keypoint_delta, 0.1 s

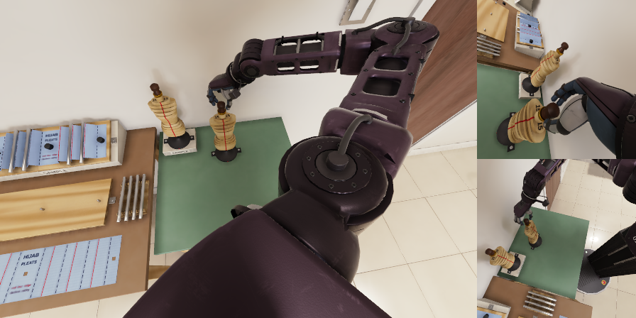R -56 447 450, -1 100 0, -86 0 51, 35, tips 12 16 104, 20 63 105, 5 63 105, -8 34 55, -18 33 49. Base. Head -49 61. Camera 739, 0 87 49, 100 0 0

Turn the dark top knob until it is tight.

R499501500506500499496500501t500500500i500500500m500500500r500500499l500500501 B500500500 E501500
